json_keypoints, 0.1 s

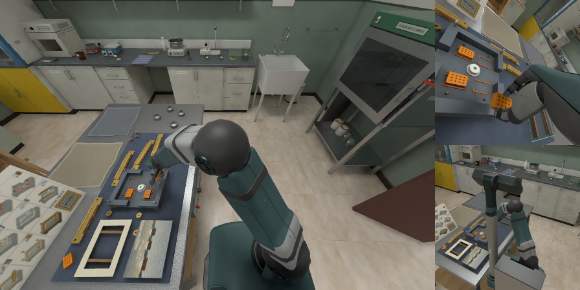R 387 480 129, 5 -3 -100, 51 86 0, 17, tips 15 23 125, 16 65 126, 7 45 63. Base. Head 1 49. Camera 17 175 779, 65 1 -76, 2 -100 0
{"arm": {"points": [380.2, 483.8, 248.5, 377.4, 464.1, 128.7, 396.3, 495.9, 128.7], "thumb": [14.6, 23.3, 124.5], "index": [15.7, 65.4, 125.9], "middle": [6.8, 45.1, 63.1]}, "base": [0.0, 0.0, 0.000], "head": [0.019, 0.859]}

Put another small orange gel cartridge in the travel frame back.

{"arm": {"points": [381.0, 483.9, 248.2, 381.8, 470.7, 128.4, 393.0, 489.5, 128.4], "thumb": [15.2, 32.7, 122.7], "index": [16.7, 57.0, 123.8], "middle": [6.8, 45.1, 63.0]}, "base": [-38.0, 0.0, 0.000]}
